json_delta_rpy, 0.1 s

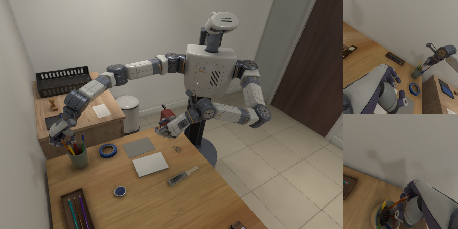R 644 -622 78, -1 11 -99, 36 -93 -11, 2, tips 17 34 106, 18 58 108, 6 43 74, -10 40 66, -22 40 59. L 555 -242 166, -32 -81 -49, -94 31 12, 10, tips 17 -29 107, 18 -64 107, 6 -43 74, -10 -40 67, -21 -39 60. Camera 1222 -166 732, -80 -2 -59, -8 99 7

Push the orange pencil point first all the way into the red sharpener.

{"right": {"position": {"x": 0.0, "y": -0.5, "z": 0.5}, "grip": 0.00, "thumb": {"thumb_x": 0.0, "thumb_y": 1.4, "thumb_z": 0.0}, "index": {"index_x": 0.7, "index_y": -1.4, "index_z": 0.1}}}
